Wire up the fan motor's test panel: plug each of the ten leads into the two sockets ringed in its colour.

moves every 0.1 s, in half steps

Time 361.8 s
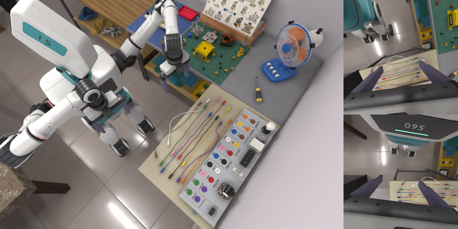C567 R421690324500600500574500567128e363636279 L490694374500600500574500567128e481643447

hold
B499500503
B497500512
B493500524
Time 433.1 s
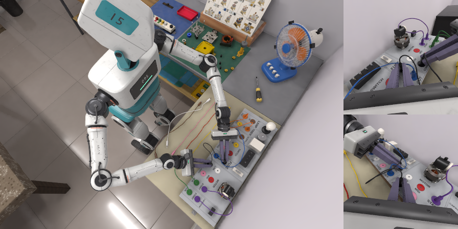C567 R534761285584555503505498400012e410702261 L554761289504555417400500496012e537713417

L500582511
R490568499 L499570510
R493548499504502517500 L499550507516500504500
R496528499503502511500 L500528503513500504500
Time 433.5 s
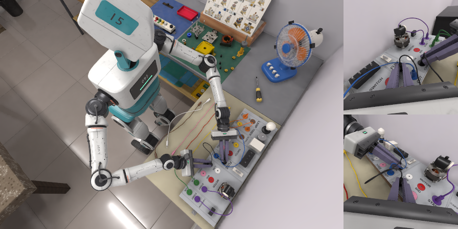C567 R534762285584555503505498400012e409703261 L554762289504554416400500496012e536714418

R497512500503502508500 L500512503509502502500
R500500500503500506500 L500500500
R500498500500500503500 L500498500504500501500
hold
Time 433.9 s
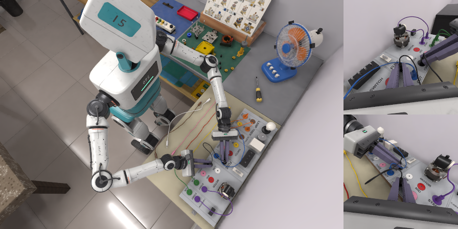C567 R534762285582557504505500400012e409702261 L554762289503557418400499496012e537713417

hold
R500498500500500500510 L500498500500500500510
R500498500500500500506 L499498501500500500506
hold
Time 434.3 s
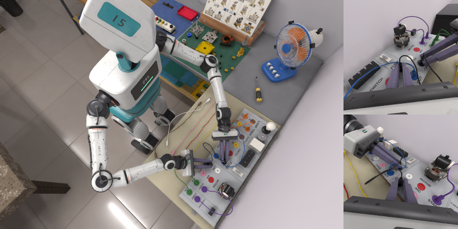C567 R534762285582557503504500400022e409702261 L554762289503557418400499496012e537712417

R499498501
hold
hold
L501500501
R493496499 L500494508
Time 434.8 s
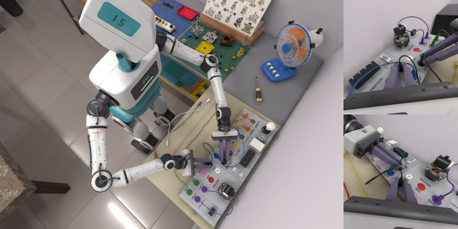C567 R534761285582557503504500400018e409702261 L554761289503557418400499496018e537712417

R484490499499500501500 L498484520
R476480500495496506500 L499468534504502498500
R470470500491490510500e490448491 L496450543511506494500
R470458500485484516500e495430490 L493430537521510492500
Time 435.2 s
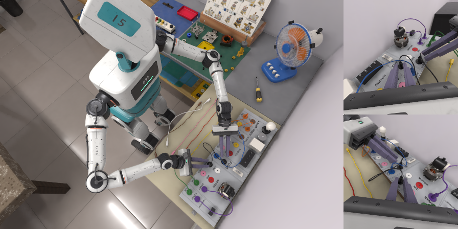C567 R529757285580560504508496400018e406696260 L553754296503560420400502498018e540707424

R472452501477480522500e504420493 L487418532529514489500
R473446505473476527500e514420499 L479414541535516486500e507452493
R472446510472472531500 L470416556536518484500e510406495
R461464521470470532500e514462502 L468424574539518484500e509388505
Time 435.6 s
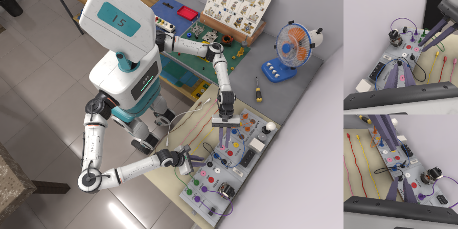C567 R523746286566575504527481406018e408680259 L549736305501577436401511511018e543691423

R450482528470470532500e519454506 L470426586539516484500
R442502534470472532500 L468436590540518486500
R441510535469472531500 L476444594540518486500
R435516538470472530500 L479472597539518484500
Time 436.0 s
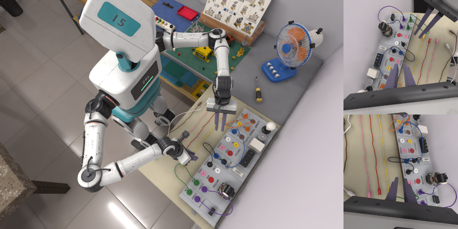C567 R510744293546588497553470421018e413671261 L543721325506592460405518527018e543674425

R437516539472472531500 L482504600539518484500
R438516541470472532500 L487534602540518486500
R437518542470472532500e561466526 L491556601540518486500
R438516544470472530500e565464533 L493564599539518487500
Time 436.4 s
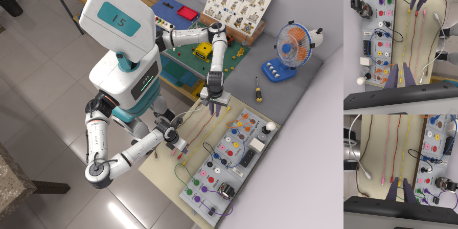C567 R496748302527595484575469442018e423665265 L540727347514598487413519545018e543670429

R438516544470472530500e572468539 L496564599538518486500
R438516544470472532500 L496566599539518484500
R440518545470472532500 L498564599539518484500
R442520545472472531500 L500564598539516484500
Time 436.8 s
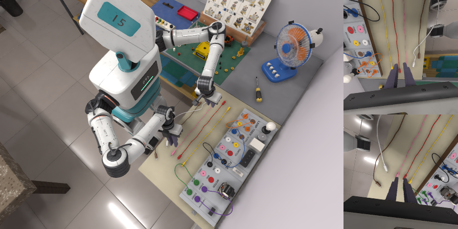C567 R483751312510594466592478466018e441659275 L539741368526596512422513561018e543672433

R448522542473472529500 L503562595538516486500
R460530531473474527500 L502562581535516486500e499502486
R473538521474478525500 L503562562531514487500e496490469
R485540511481484521500 L502558537525510490500e497506459
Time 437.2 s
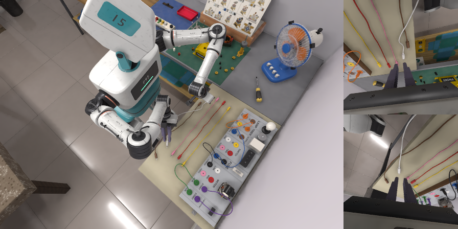C567 R474758319500585448599493488018e459662290 L540755386539587532431504572018e543673430

R495536506486488515500 L499554518518508492500e500526462
R499526501493492507500 L499540507510504495500
R499516501 L499524501504502498500
R500508500 L500510497
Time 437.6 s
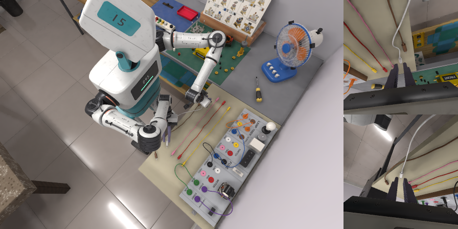C567 R473764320497582443600500495018e465667296 L540763389543582538434500575018e543678424

R500504500500500500500
L500500500
hold
L500502500
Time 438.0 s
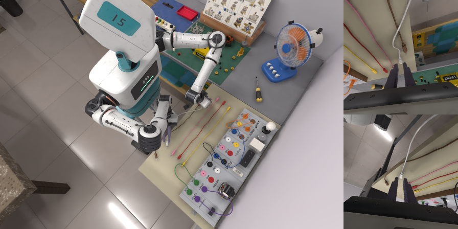C567 R473764320497582442600500495018e465667297 L540764389543582538434500575018e543678424

R501508499 L501510501
R501518496 L503518506
R500524494 L505524507500498500500
R500524494 L504524504
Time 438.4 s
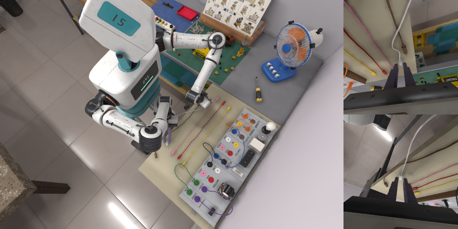C567 R473767319497582442600500495018e466669297 L541767390543582538434500575018e543680424

R501520496 L503520503
R501516499 L501516501
R500510500 L501510499
hold
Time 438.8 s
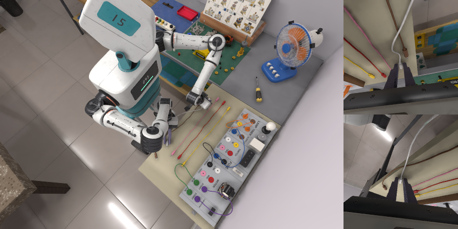C567 R473771318497582443600500495018e466672297 L541771390543582538433500575018e543682423

L500502500
R500500500501500501482 L499502501499500501482
L499500501
hold
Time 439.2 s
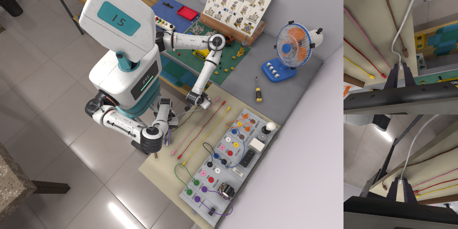C567 R473771318497582443600500495018e466672296 L541771390543582538434500575018e544682424

hold
hold
hold
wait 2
R500488500501500499500 L500488500
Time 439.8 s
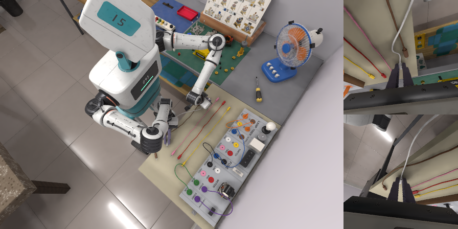C567 R473771318497582443600500495012e466672296 L541771390543582538434500575012e544682424

R501472499504502496500 L500472497496500502500
R507452498511506488500 L500452494485498505500
R515438495518510481500 L499438486475496510500
R535432489526514475500 L497432468468494514500
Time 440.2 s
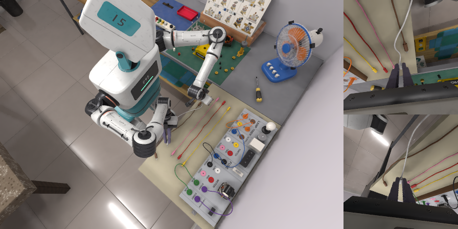C567 R475761318502586450599492490012e459664289 L541761388539587529432505574012e544676433

R556432481531516472500 L495432446461494516500
R578442471533516468500 L491442424458496516500
R592452465532514465500e407494439 L489456411455496516500
R597460459532512462500e414508448 L492468403451500515500e498504528
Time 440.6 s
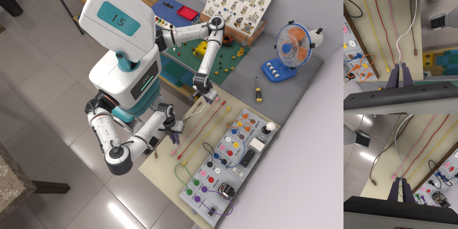C567 R491749312519594471593473474012e438659273 L539749373527596502428519567012e543672443

R600462456529510459500 L496474401448502512500e498512531
R596466455526508456500 L509478402448504509500e500524535
R593470452522506455500 L526482407448506506500e499532537
R590474452521506454500 L536482411446506502500e497538538
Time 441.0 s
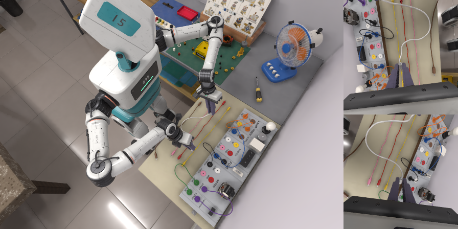C567 R512741302547588488579452461012e423664265 L541744352519592465428537558012e543676449

R587480452521508454500 L538484415445502501500e496538534
R584488450522512455500 L540486418448498504500
R580496449527516459500 L544488423451494506500
R570504450532520465500e485550489 L545496433457490515500
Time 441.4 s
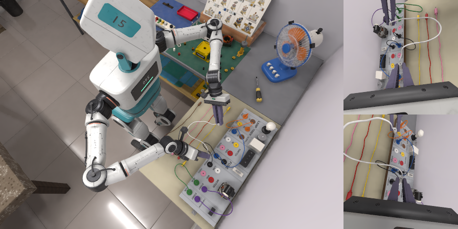C567 R530737290572569496557438445012e415676261 L549740334517572433426554540012e543685454

R559512456537522472500 L544504446464484521500
R542524466542524478500 L541516459470480527500
R529536472543526485500 L534526472476478532500
R519538479544528491500 L528532482482478535500
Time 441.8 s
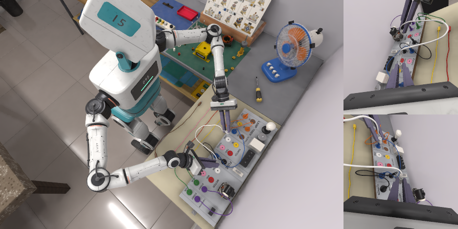C567 R540742282582557500535451420012e414687260 L558742324514558420412544517012e543693452

R515538484545528495500 L522534488486478536500
R512538487545526498500 L518536492489476539500
R509536487544526500500 L515534495492476539500
R505536488543526504500e507520504 L514536497496478540500
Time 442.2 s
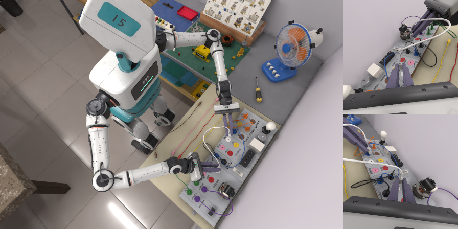C567 R543750278584555502515481403012e415696261 L562750322512555417402518497012e542700451

R502536489539524508500 L511534497499480537500
R503528494523514505500 L506528500501486523500
R500522500 L501520501
L500510500
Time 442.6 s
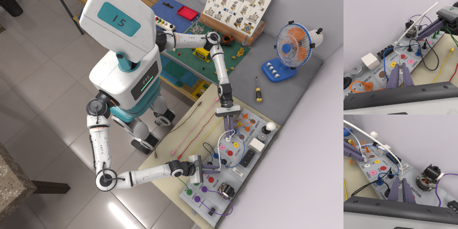C567 R543756277582557503504499400012e416699261 L564756322511557418401500487012e542703449

R500502500500500500500 L500504500
hold
hold
hold
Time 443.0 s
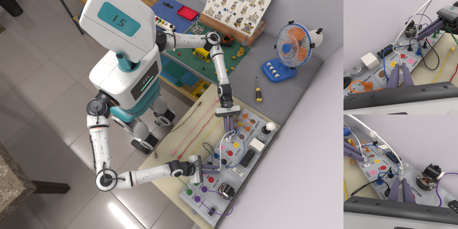C567 R543757277582557503504500400012e416699261 L564756322511557418401500487012e542703449

hold
hold
hold
hold
hold
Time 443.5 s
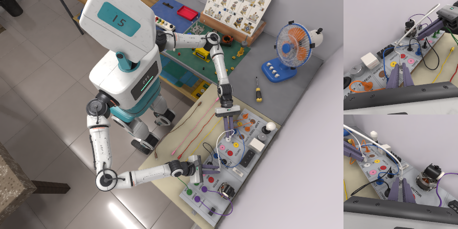C567 R543757277582557503504499400012e416699261 L564756322511557418401500487012e542703449

R500504500501500501500 L500506500501500501500
R503510500503500503500 L499510499504500501500
R503512500 L499512499
R500512500 L501512499
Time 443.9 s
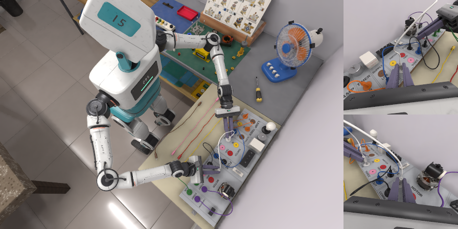C567 R543759277582558504504501400012e417699261 L564758321510559420401500487012e542703448

R499512501 L500514500
R500514500 L500512500
R497520500500500503500 L500518503501500501500
R497528500499500507500 L500528503506500503500
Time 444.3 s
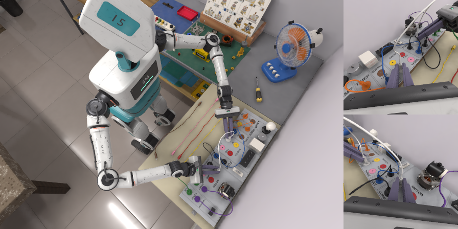C567 R544760277582557504505500400012e417700262 L564760321510557419401500487012e542704448

R494544500499502510500 L499542504509500502500
R493558499500502511500 L499558507510500501500
R490568499502500513500 L499568510511500502500
R487582499502500515500 L499582510517500505500
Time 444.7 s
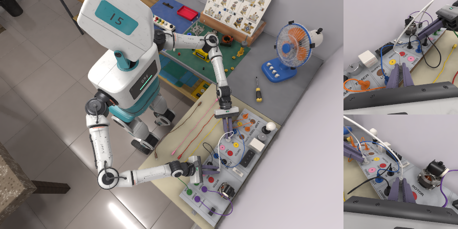C567 R544761277583556504505499400012e418702262 L564761321511556418401501487012e541706447

R487582499 L499582510
R490576499 L499572510519500506500
R493552499501502517500e513492501 L499548507513500507500e502496491
R496530499502502513500 L500528503509500505500
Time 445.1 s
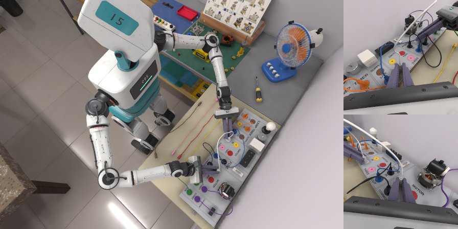C567 R544762277583556503504500400012e418702262 L564762321511556418401500487012e541706447

R499514499503500508500 L501512501507500504500
R500502500500500506500 L500500500506500503500
R500498500 L500498500
hold
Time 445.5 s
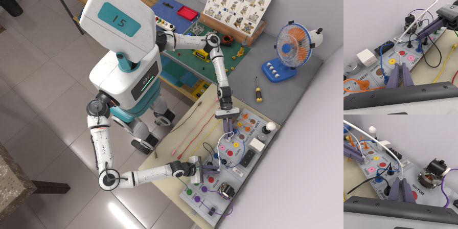C567 R544762277581558504504500400012e418701262 L564762321510558419401499487012e542705447

R500498500500500500500
hold
hold
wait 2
R500498500500500500510 L500498500500500500510
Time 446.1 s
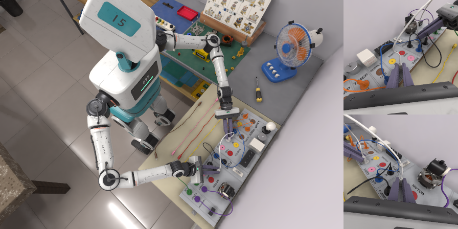C567 R544762277581558504504500400012e418701262 L564762321510559420401499487012e542704447

R500498500500500500506 L500498500500500500506
hold
hold
hold
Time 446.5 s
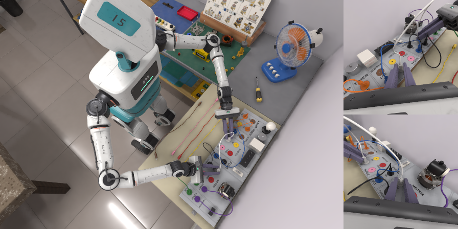C567 R544761277581558504504500400022e418700262 L564761321510559420401499487018e542704447

hold
R497502500 L500500503
R492496500 L499494510
R484488499 L497484519501502499500
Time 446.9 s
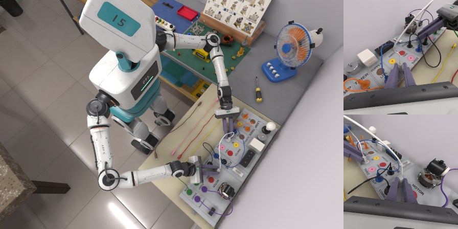C567 R543761277581558504504501400018e417700262 L564761322510559420401499487018e542704448

R476476500493494510500 L494468530511506497500
R469466496488490522500 L493454537524510492500
R470454500484486532500 L491438533534514490500
R473450503482484540500 L493430529541518488500
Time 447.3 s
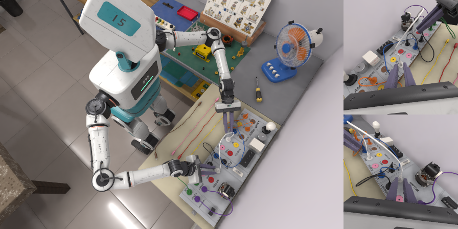C567 R537754276572569503511494401018e416690260 L563751329508570429400506494018e543695450

R475446507482482543500e544428511 L490430529543520488500e508458477
R473452508481480542500e549434518 L489438539546520488500e510428460
R467466513481480542500 L488448554546518488500
R457484515481482542500 L491452565545518487500
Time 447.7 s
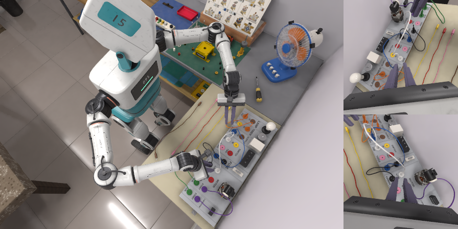C567 R531744278547588501528486405018e426676263 L560737338508589454402515512018e544680443

R447502516479482543500 L497470571545520487500
R443512518478482542500 L509480570545520487500
R441520519479482541500 L514504567545518487500
R440524518481482542500 L520528564545518487500
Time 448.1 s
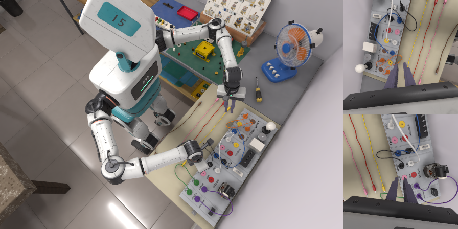C567 R518746282518598490546483413018e435670268 L561733353513598484407518532018e544672439

R441524517481482542500 L525546561545518487500
R441524517481482542500 L528554558545518487500
R441526517481482542500 L529558554545520487500
R445530515479484541500 L528558550543520488500
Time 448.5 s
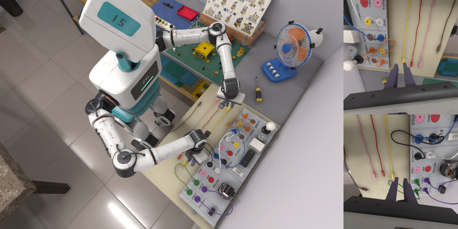C567 R505751286489596476562488423018e445669274 L568744366523596514415513550018e543673431

R459538512479484541500 L523564537542518487500
R471542508482484538500 L515568522541516488500
R482542505484486532500 L507564510535514489500
R492538503488488525500 L502554504527512492500
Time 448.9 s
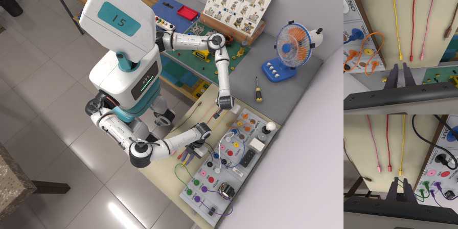C567 R498760288467586461573497432018e457674284 L571758372534586539422503563018e542679418

R497528503494492516500 L500538500515508495500
R500518500 L500522500
L499510499
R500502500
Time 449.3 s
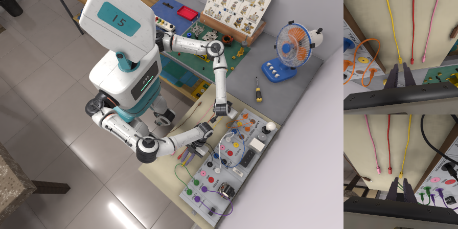C567 R498764288462582457576500434018e461678288 L571764372537582543425500566018e541682413

hold
hold
R499508499 L501508501
R497518497 L504518504
R496526496499500501500 L505524507
